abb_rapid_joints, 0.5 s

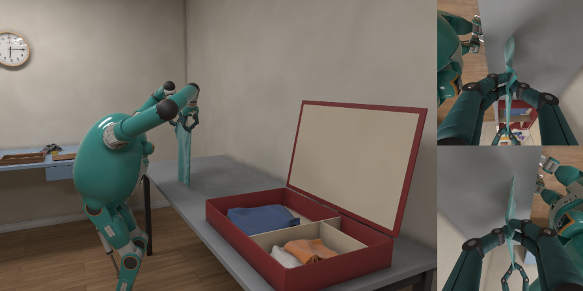R joints 124 63 -67 105 129 -82 -126, 394 -28 372, -10 40 -91, -93 -35 -6, 0, tips 0 -5 142, 12 6 144, -12 6 144. L joints 142 98 -77 134 -49 86 92, 304 196 374, 17 -23 -96, 92 38 7, 0, tips 0 6 143, 12 -8 145, -12 -7 145. Torso joints 439. Base. Camera 464 -1794 608, 5 98 -18, 100 -5 0
T_ROB_R: MoveAbsJ [123.5,62.6,-67.2,104.8,128.6,-81.7,-126.4], vmax, fine, tool0;
T_ROB_R: g_MoveTo 0.0;
T_ROB_R: Set_thumb [0.0,-5.2,142.4];
T_ROB_R: Set_index [11.5,6.1,144.3];
T_ROB_R: Set_middle [-11.5,6.0,144.4];
T_ROB_L: MoveAbsJ [141.5,98.5,-76.7,133.9,-49.3,86.4,92.2], vmax, fine, tool0;
T_ROB_L: g_MoveTo 0.0;
T_ROB_L: Set_thumb [0.0,6.3,142.7];
T_ROB_L: Set_index [11.5,-8.1,144.7];
T_ROB_L: Set_middle [-11.5,-6.9,144.7];
Set_torso [439.0];
Set_base [0.0,0.0,0.0];

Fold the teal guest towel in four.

T_ROB_R: MoveAbsJ [123.6,62.7,-67.3,104.7,128.5,-82.1,-126.5], vmax, fine, tool0;
T_ROB_R: Set_thumb [0.0,13.3,131.2];
T_ROB_R: Set_index [11.5,-9.3,136.3];
T_ROB_R: Set_middle [-11.5,-10.0,136.3];
T_ROB_L: MoveAbsJ [141.4,98.8,-76.7,133.9,-49.2,86.4,91.8], vmax, fine, tool0;
T_ROB_L: Set_thumb [0.0,-13.2,131.4];
T_ROB_L: Set_index [11.5,7.7,137.4];
T_ROB_L: Set_middle [-11.5,8.7,136.7];
Set_base [-0.1,0.1,0.0];
